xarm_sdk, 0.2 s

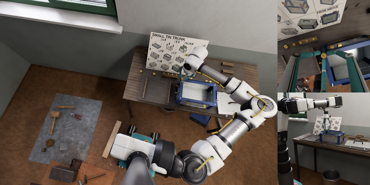R 578 -168 136, 0 0 -100, -64 -77 0, 26, tips 0 -20 199, 17 10 199, -16 10 199. Base. Camera 44 9 1051, 34 11 -93, 29 -96 0
arm.set_servo_cartesian([578.1, -167.6, 135.6, 179.8, -0.1, -40.0])
arm.set_gripper_position(125)
arm.move_thumb(0.0, -19.6, 199.2)
arm.move_index(16.8, 9.5, 199.2)
arm.move_middle(-16.1, 9.6, 198.9)
base.move(0.0, 0.0, 0.0)

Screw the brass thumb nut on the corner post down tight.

arm.set_servo_cartesian([578.1, -167.9, 135.9, 180.0, 0.1, -39.5])
arm.set_gripper_position(124)
arm.move_thumb(0.0, -19.0, 199.5)
arm.move_index(16.9, 9.5, 199.1)
arm.move_middle(-16.2, 9.7, 198.9)
